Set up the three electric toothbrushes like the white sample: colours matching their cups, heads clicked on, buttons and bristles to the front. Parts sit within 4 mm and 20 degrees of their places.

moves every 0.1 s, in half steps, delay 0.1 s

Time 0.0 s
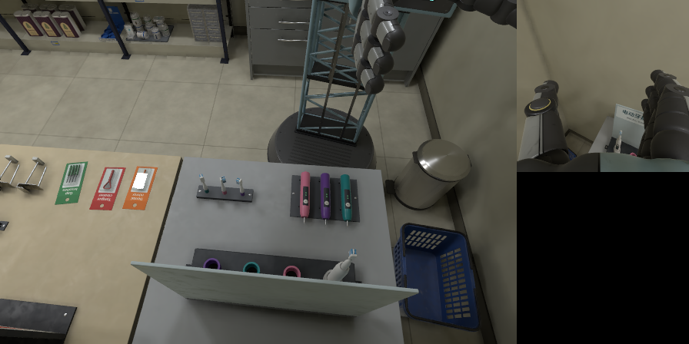C559 R556552325533507406406504467152t500408676i530590678m500590678r470590678e557450448

hold
R499506498t500503500i500497500m500497500r500497500
R500514496503500501500t500507500i500493500m500493500r500493500
R498530489506502501500t500510500i500490500m500490500r500490500
R498546482507502500500t500510499i500490499m500490499r500490499
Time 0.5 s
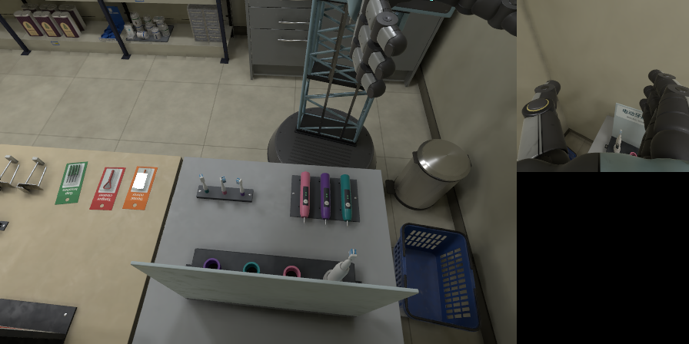C559 R556554325533508406406504467149t500413677i530585679m500585679r470585679e556450447

R497560481510502501500t500509499i500490499m500490499r500490499
R497566476511502503500t500508500i500490500m500490500r500490500
R496566479514504503500t500507500i500490500m500490500r500490500
R497568481514504503500t500507500i500489500m500489500r500489500
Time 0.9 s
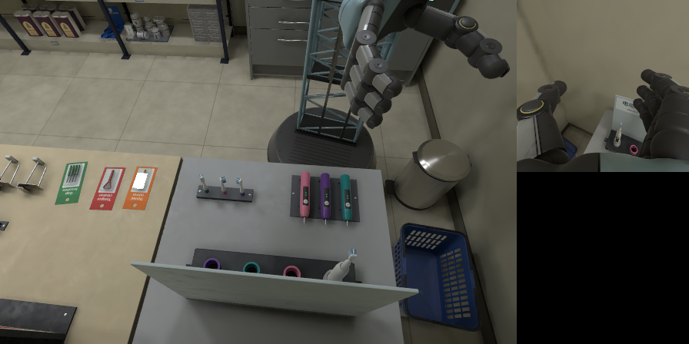C559 R556566321531514406405505469125t500423676i530572678m500572678r470572678e551454439

R498566482515504502500t500507500i500488500m500488500r500488500
R498566482518504503500t500507499i500488500m500488500r500488500
R499564484518504503500t500508499i500489500m500489500r500489500
R499566487519504504500t500509499i500489500m500489500r500489500
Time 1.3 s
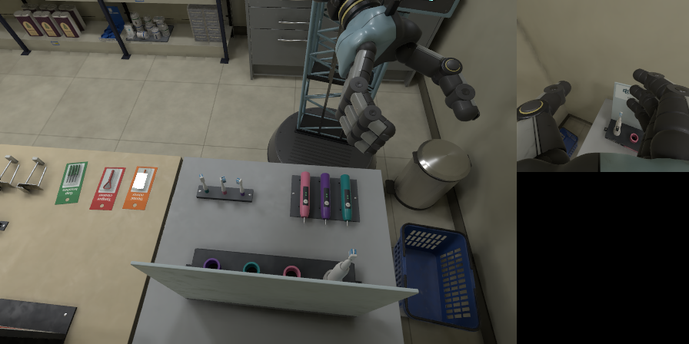C559 R555578317529523407404507472106t500430676i530559678m500559678r470559678e548458431

R498566489521506503500t500509500i500489500m500489500r500489500
R498566489522506505500t500510500i500488500m500488500r500488500
R502564492522506505500t500511500i500488500m500488500r500488500
R501564494524506504500t500511500i500488500m500488500r500488500
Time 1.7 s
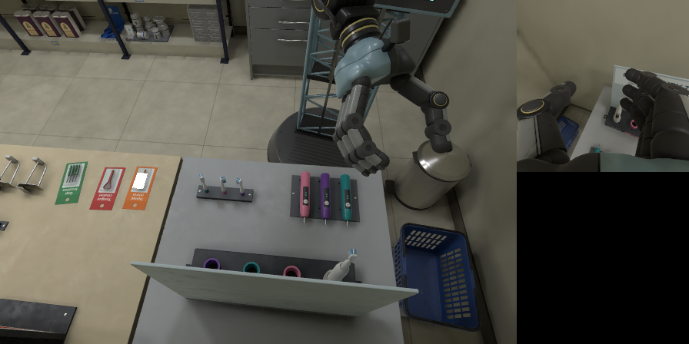C559 R555592315525536410403508476083t500440676i530546678m500546678r470546678e546461424

R501566497524506504500t500510500i500488500m500488500r500488500
R500564500524506504500t500511500i500489500m500489500r500489500
R502564503524506504500t500511500i500495500m500495500r500495500
R502564506527506505500t500512500i500496500m500496500r500496500e513512473
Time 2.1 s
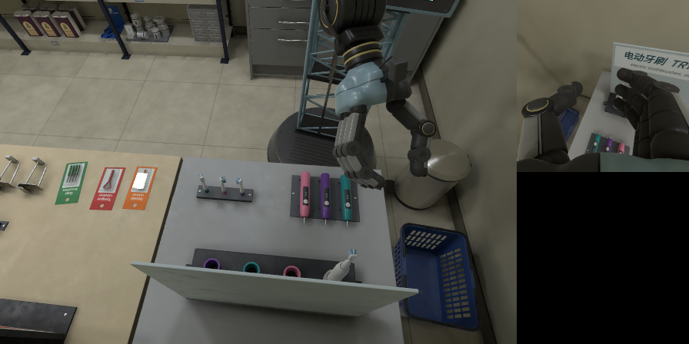C559 R555607314520552417402509482054t500453676i530531678m500531678r470531678e546465418

R501566509527506505500t500512500e515514472
R502566511527506505500t500508500i500499500m500499500r500499500e517514470
R503566512527506505500t500507498i500495499m500495499r500495499
R504564514528506506500t500501500i500499500m500499500r500499500
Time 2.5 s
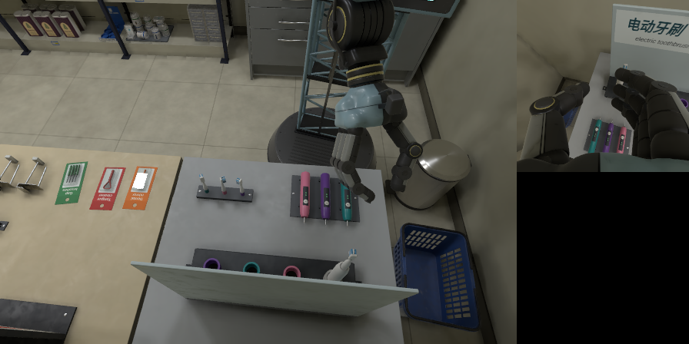C559 R555621316516567427401510487040t500465676i530529678m500529678r470529678e548468412

R505564518529506505500t500503500
R504564521529508505500t500506500i500498500m500498500r500498500
R503566524529508505500t500515496i500493498m500493498r500493498
R505566527529506505500t500501500i500502500m500502500r500502500
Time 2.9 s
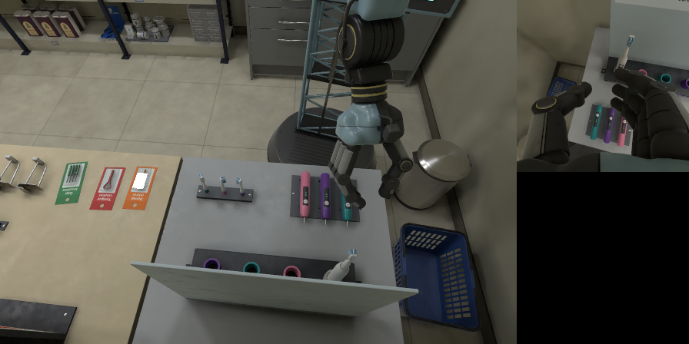C559 R556634320510580441401508494033t500470675i530526678m500526678r470526678e550471406

R505564527529506505500
R505566530532508506500t500494502i500505501m500505501r500505501
R506566532532508506500
R506566532532508506500
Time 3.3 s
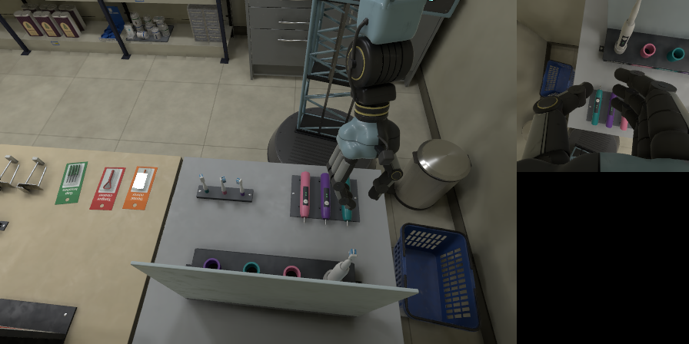C559 R557648326505591458400506500034t500470675i530528678m500528678r470528678e554477399

R506566536532506506500
R506566536532506506500
R507568538532508506500
R506568536532508506500
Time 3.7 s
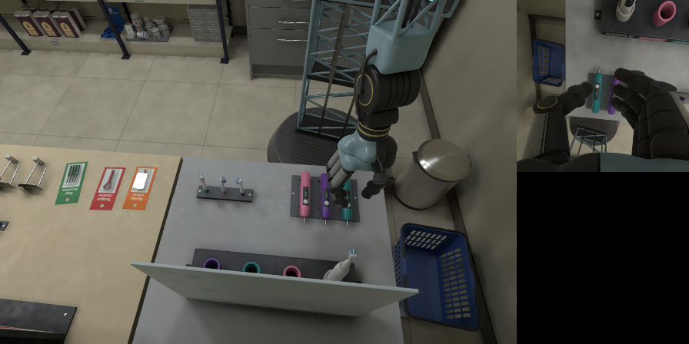C559 R558661334500598479400502505035t500470676i530528678m500528678r470528678e557484390

R505566535530506507500e512554452
R506566532528506506500e506556454
R505556523519504504500e506550461
R502542515513502501500e506538472
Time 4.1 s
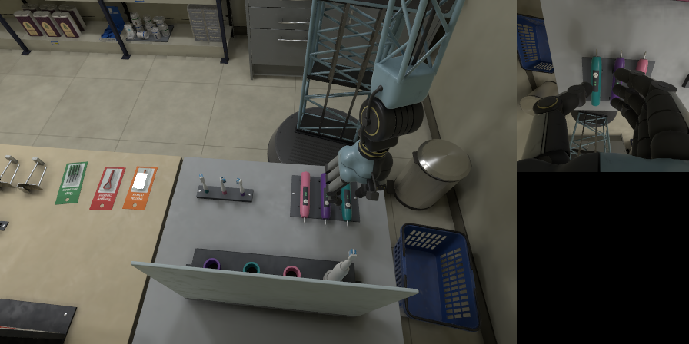C559 R559675341496600499401496510035t500470676i530528678m500528678r470528678e559495380

R500524507e505522485
Re503508493
hold
hold
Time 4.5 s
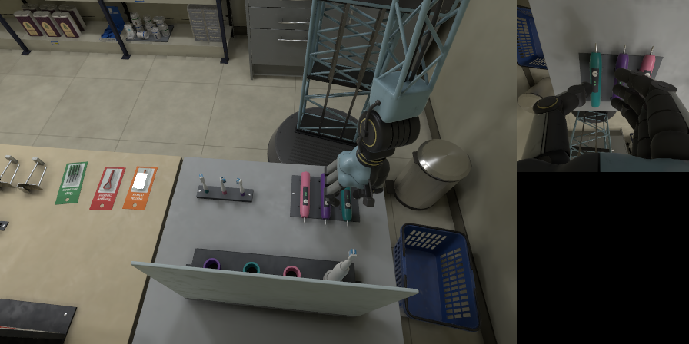C559 R559679342496600502401496510035t500470676i530528678m500528678r470528678e560500376

hold
R504508500
R509516499500502500500
R516528499
R518536498
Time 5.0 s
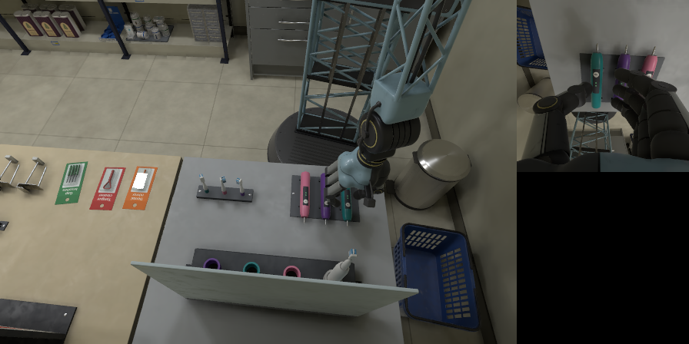C559 R560681342496600502401496510035t500470676i530528678m500528678r470528678e561502375

R514540500
R510538501497502499500
R506534501
R503532501
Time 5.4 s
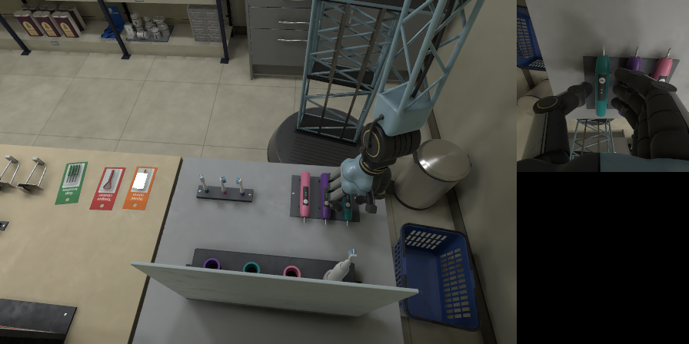C559 R563688342496600502401496511035t500470676i530528678m500528678r470528678e565508371

R499524498
R500516500t500501500i500499500m500499500r500499500
R500508500t500504500i500496500m500496500r500496500
hold
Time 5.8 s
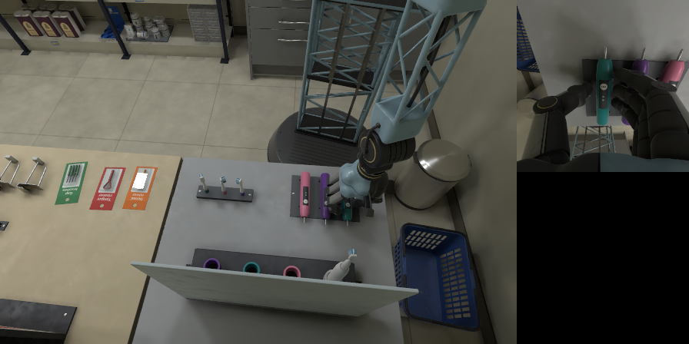C559 R563694342496600502401496512035t500470676i530528678m500528678r470528678e566512369

Rt500504500i500496500m500496500r500496500
Rt500504500i500496500m500496500r500501500
Rt500504500i500496500m500496500
Rt500504500i500496500m500501500
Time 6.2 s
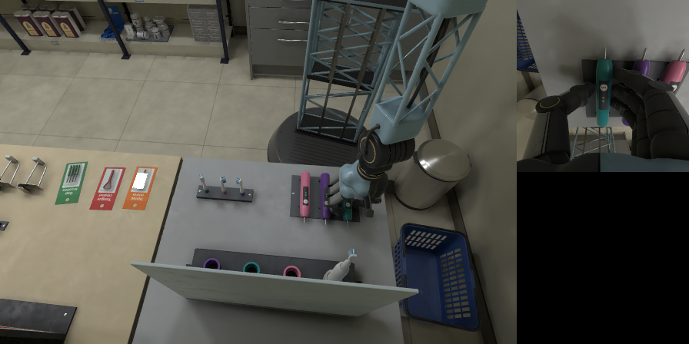C559 R563694342496600502401496512027t500474675i530523678m500524678r470525678e566512368

Rt500505498i500498499m500497499r500496499
Rt500514494i500493497m500492497r500490497
Rt500523489i500487495m500486495r500485496
R500494500t500523489i500486495m500485495r500486496
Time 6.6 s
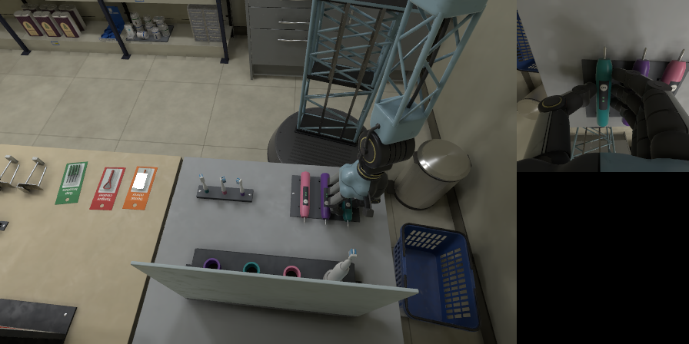C559 R563694342496600502401496512021t500478675i530522678m500523678r470524677e566512368

R499484503496498500500t500524489i500485495m500485495r500485495
R494470499488498500500m500485495
R487454494479500501500
R470446483473500503500
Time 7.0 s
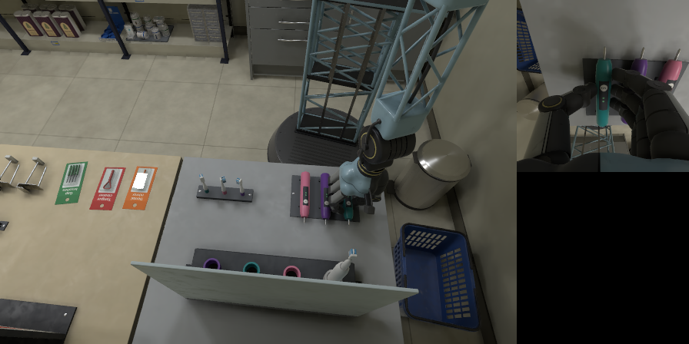C559 R563692342496600500401496511019t500479674i530521677m500522677r470523677e567510370

R452448476466500502500
R439454467462498503500e520472516
R432458463459498502500t500523490i500486495e518484510
R433458462460498504500e510494505
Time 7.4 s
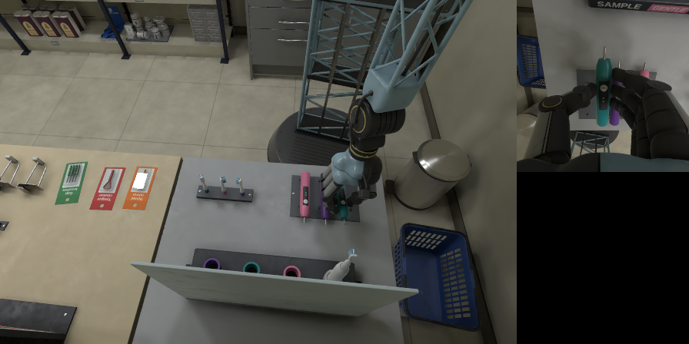C559 R555681337495597476401497511019t500479674i530521677m500522677r470523677e571501374

R433458462460500504500e498500501
R431458461457500503500e485508495
R431462461457498503500e476516492
R431464461457498503500e465524489
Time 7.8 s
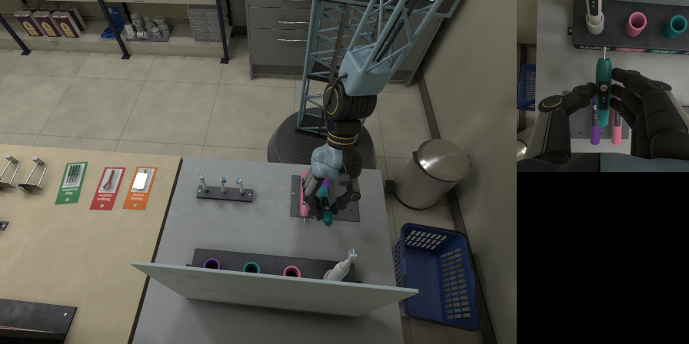C559 R541673328493587450401498511019t500479674i530521677m500522677r470523677e570500375

R431468461459498502500e455532486
R431474461459500502500e448542481
R429480459457500503500e443554477
R429484459457500503500e440564476
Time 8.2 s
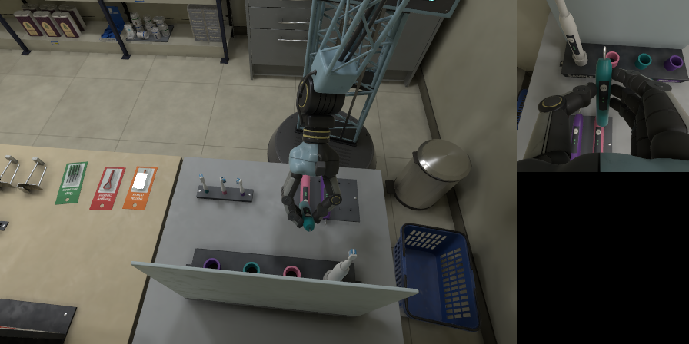C559 R528666320493569428400500510019t500479674i530521677m500522677r470523677e562506373

R429488459457498503500
R431490458457498503500t500522491i500487496
R430490457457498503500
R430490457457498503500
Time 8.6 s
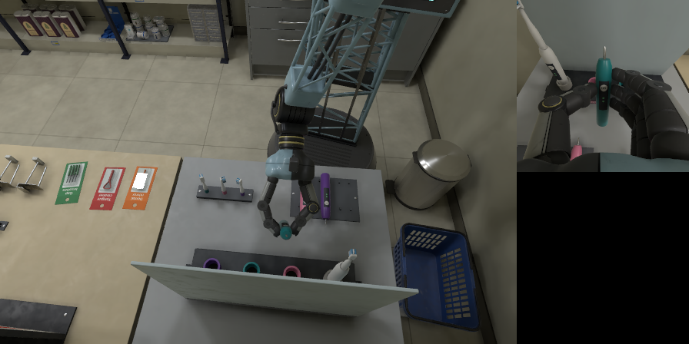C559 R514662311492546412400500509019t500479674i530521677m500522677r470523677e550518369

R431490458457498503500e434584489
R437496457459498502500t500521491m500487496r500487496
R448504455459498502500
R462510462465500501500
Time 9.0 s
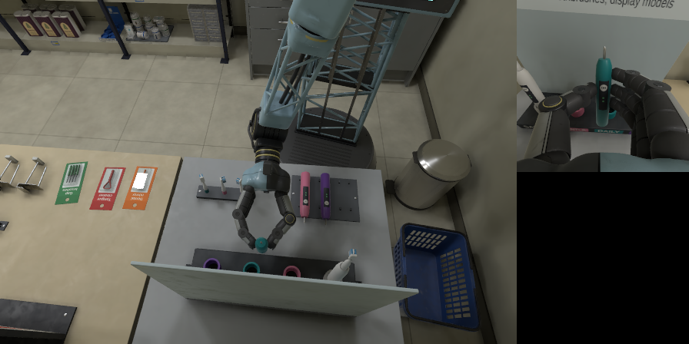C559 R502659303492523403400500508019t500479674i530521677m500522677r470523677e537534367

R478516473474500500500t500520492i500488496
R494512483484500501500
Rm500488496r500488496
Rt500519492i500489496
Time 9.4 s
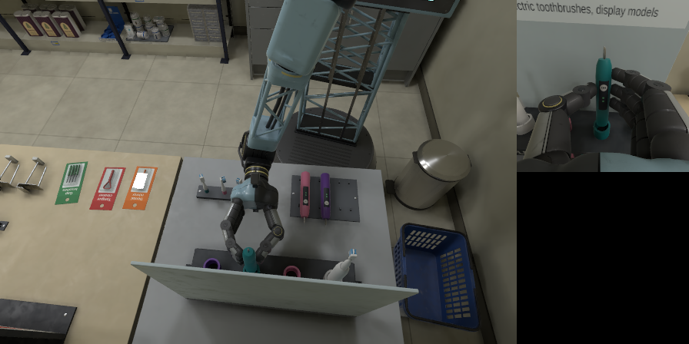C559 R495661296493501400400501507019t500479674i530521677m500521678r470522677e529548366

hold
R500500500
hold
R498502501
R498506501499502498500
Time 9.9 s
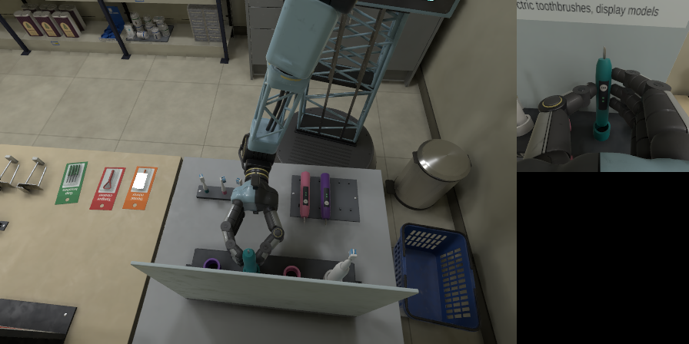C559 R495661296493500400400501507019t500479674i530521677m500521678r470522677e529549366

R498512501501502497500
R498518501501502497500
R499522503e504518495
R501528502
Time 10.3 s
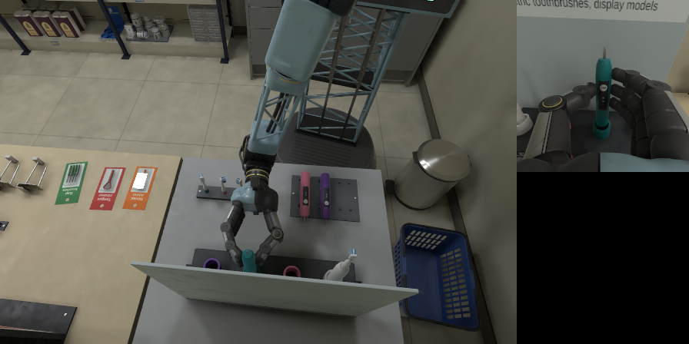C559 R495663296492500400400502508019t500479674i530521677m500521678r470522677e528551366

R502528499
R500528500
R498522501
R500516500t500514495i500492497m500491497r500491497
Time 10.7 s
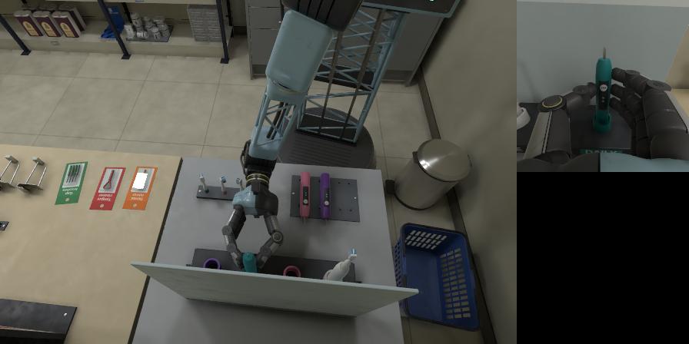C559 R495669296492500400400502508019t500479674i530521677m500521678r470522677e528556365

R501508502t500505498i500497499m500497499r500497499
Rt500499500i500501500m500501500r500501500
R499500503
Ri500501500m500501500r500501500
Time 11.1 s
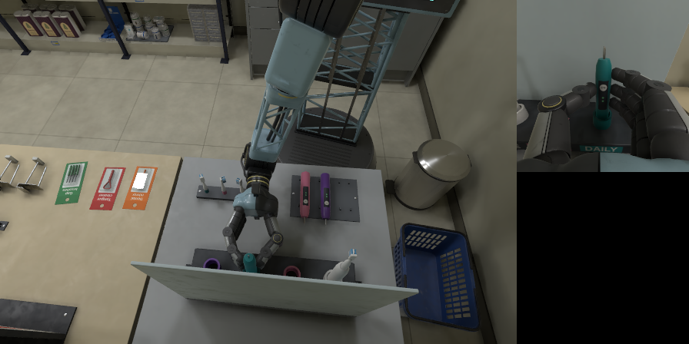C559 R495671296491500400400502509022t500478675i530521678m500522678r470523678e528558365

Rt500499500i500501500m500501500r500501500
Rt500497500i500503500m500503500r500503500
Rt500493500i500506500m500505500r500505500
Rt500493501m500505500
Ri500504500
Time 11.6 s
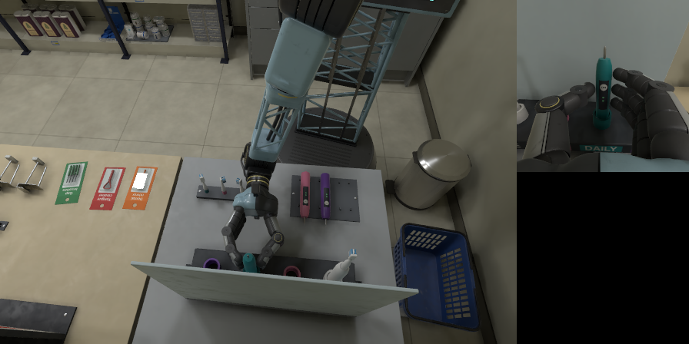C559 R495671296491500400400502509030t500473675i530526678m500527678r470528678e527558365

R500498504502500499500
R501494513506502498500
R503488527513502499500
R509482541521500499500t500499500
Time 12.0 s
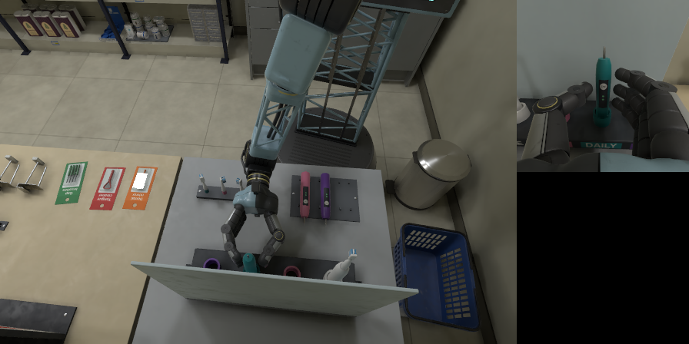C559 R495671298491503400400503509036t500470676i530529678m500529678r470529678e528557366

R516484549528500499500t500500501m500499500r500499500e531424500
R528490548534500498500
R538498542537502498500
R545502538539502499500
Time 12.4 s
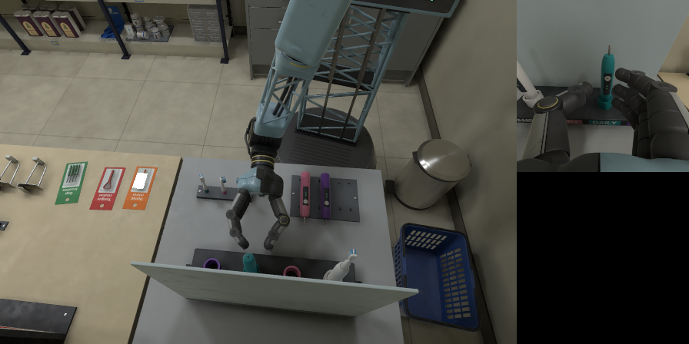C559 R499669307491523403401502510036t500469676i530529678m500528678r470529678e532543366

R548506536541502498500t500500499
R550506535541500498500e567422505
R550508535541500498500
R549508533541500498500
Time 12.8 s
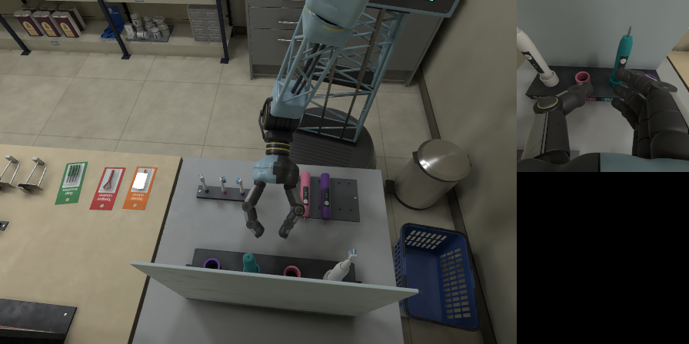C559 R508671315490548413401500511035t500470676i530529678m500528678r470528678e543528367

R549506533541502498500
R547506534541502498500
R549508533541502498500
R549508533541502498500e549446518
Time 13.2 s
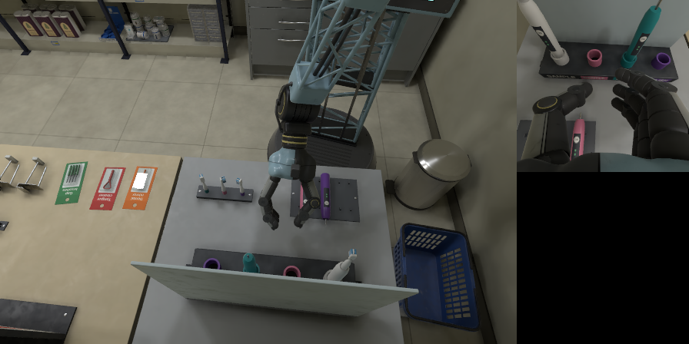C559 R518673322490570429401499512036t500469675i530529678m500528678r470528678e554515369

R551508532541502498500e545450519
R551508532541502498500e533454522
R550510530541500498500e517460523
R548510531541500498500e501464523
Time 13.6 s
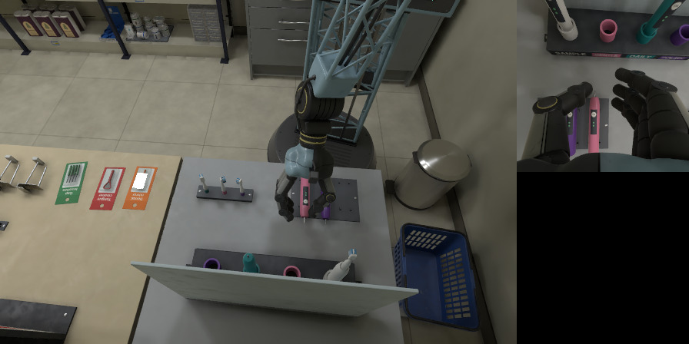C559 R528675330491586450401497513036t500469675i530529678m500528678r470528678e563505373

R548510531541500498500e483470522
R548510531541502498500
R548510531541502498500
R549510528540502496500
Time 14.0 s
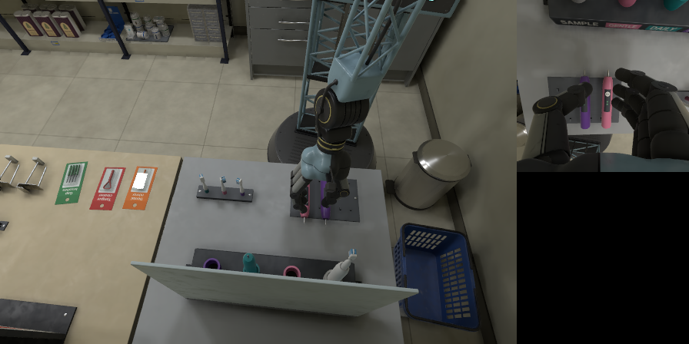C559 R538677337492597475401495512036t500469675i530529678m500528678r470528678e562499377

R546514528540500496500
R541518524538500497500
R532522517531500497500
R520520509524502497500
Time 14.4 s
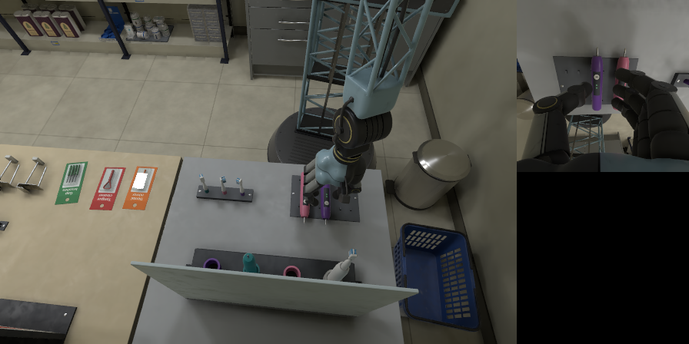C559 R546680343493600501401493511036t500469675i530529678m500528678r470528678e552500378

R508514505e467526492
R501508502506500498500e479514497
R502502499
hold
